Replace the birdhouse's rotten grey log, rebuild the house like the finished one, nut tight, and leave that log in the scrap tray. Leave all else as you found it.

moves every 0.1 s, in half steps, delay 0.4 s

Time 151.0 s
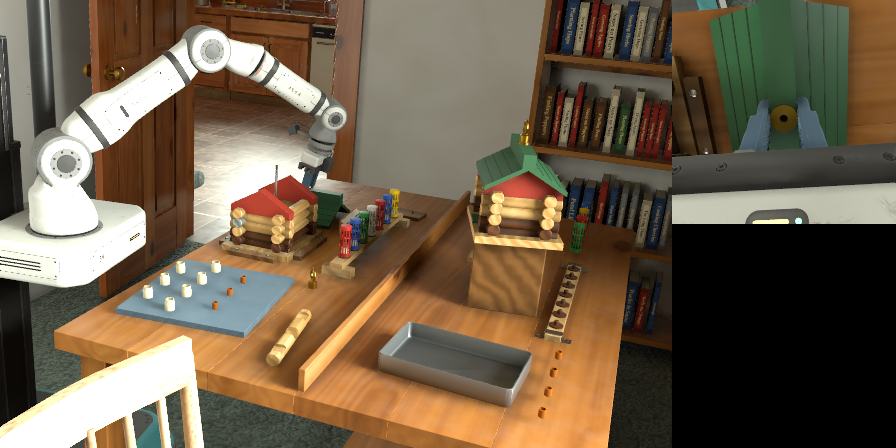C519 R491653754476597510537500593024e431556708

R499502502500500500519
hold
hold
hold
hold
hold
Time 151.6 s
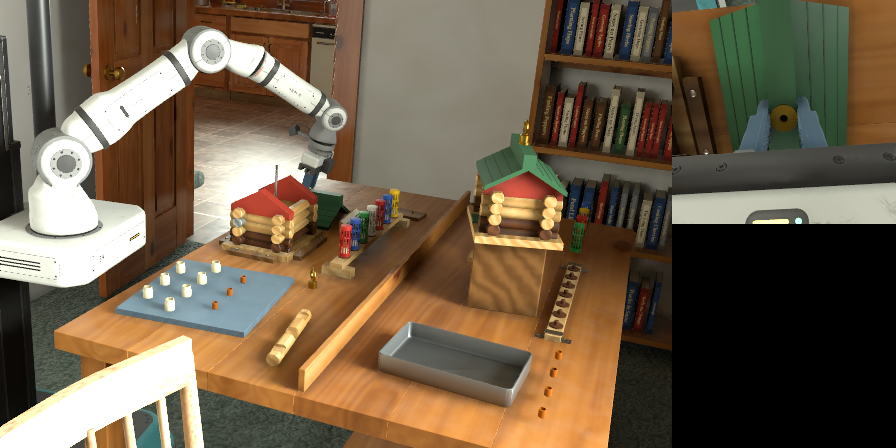C519 R491653754476597510537500593024e431557708

R498490499
R499472497
R501452498
R500440500
R495430488
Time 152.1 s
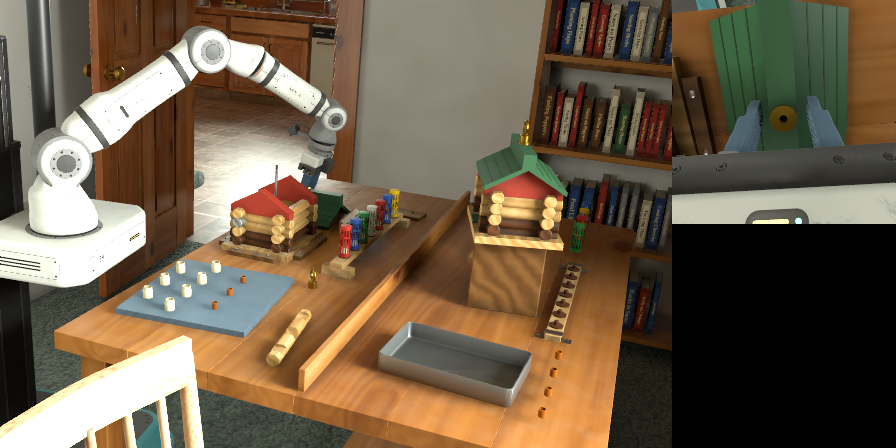C519 R491653754476597510537500593043e431557708

R492420465
R488424437
R482436415
R477454401
R476464391
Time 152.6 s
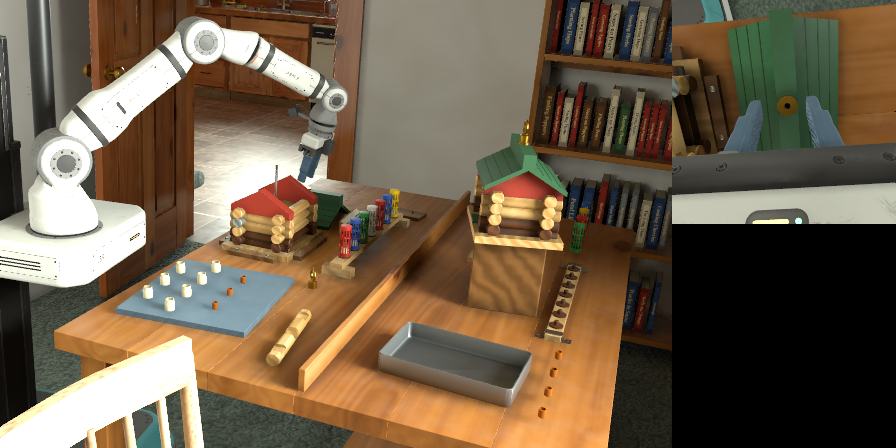C519 R490638752476597510537500593043e428551706

R477480389
R476496391
R480524414
R490552450
R497564482
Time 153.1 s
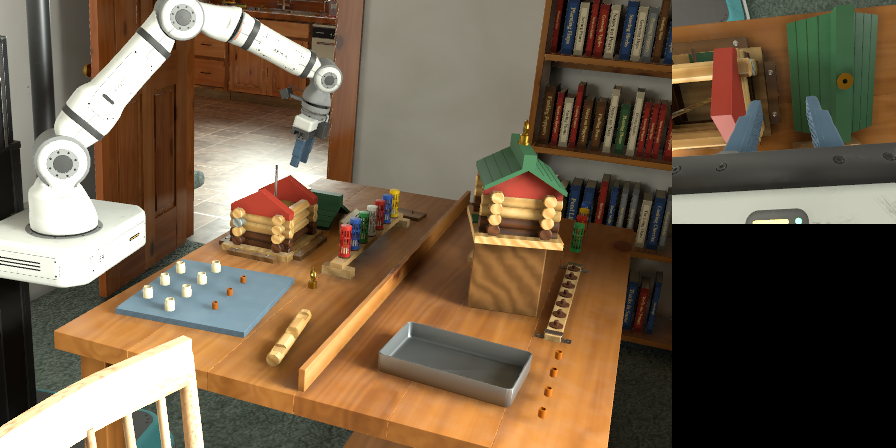C519 R486624729476597510537500593043e419538693

R499556497
R500534500
hold
hold
hold
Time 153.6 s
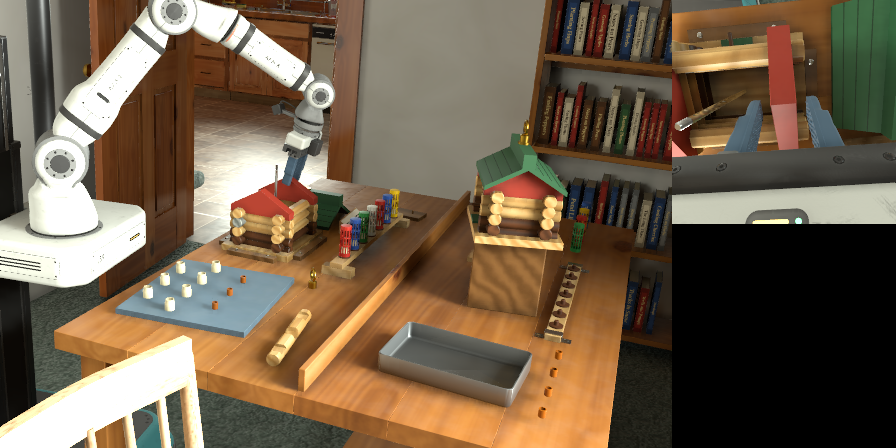C519 R483633714476596510537500593043e417534685

hold
R500502500
R500502500500500500460
R500502500500500500460
R500502500500500500460
R498502499500500500460
hold
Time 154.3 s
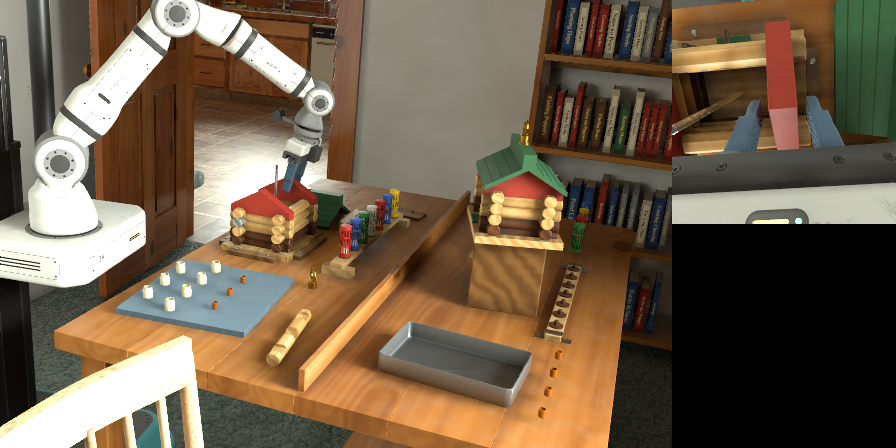C519 R483636714476597510537500593043e418535686

R500502500
hold
hold
R500492500
R500474500
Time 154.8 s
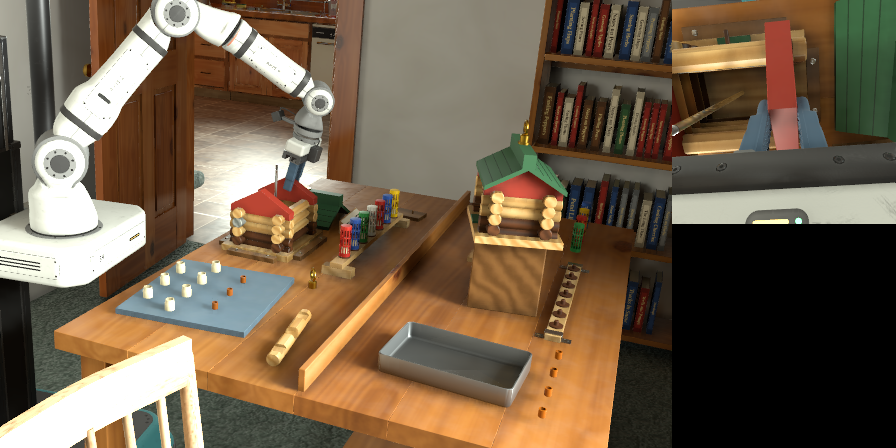C519 R483636714476597510537500593024e418535686

R500450500
R498434499
R499418497
R499400490
R500398468
R500412437
